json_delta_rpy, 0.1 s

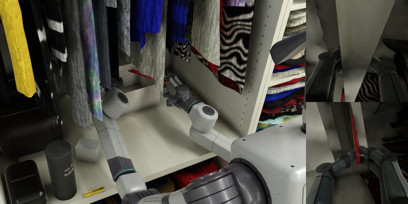R 774 6 175, 96 21 16, -14 -13 98, 0, tips 0 -9 143, 12 9 145, -12 9 144. L 912 179 214, 97 -25 9, -7 8 99, 0, tips 0 8 145, 12 -8 146, -12 -8 146. Camera -199 585 910, 70 -39 -60, -46 -89 4

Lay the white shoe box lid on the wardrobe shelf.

{"right": {"position": {"x": -18.5, "y": -5.5, "z": -2.2}, "rotation": {"roll": 0.2, "pitch": 0.5, "yaw": 1.0}, "middle": {"middle_x": 0.0, "middle_y": 0.7, "middle_z": 1.0}}, "left": {"position": {"x": -19.8, "y": -2.7, "z": -0.6}, "rotation": {"roll": 0.2, "pitch": 0.2, "yaw": -0.3}}}
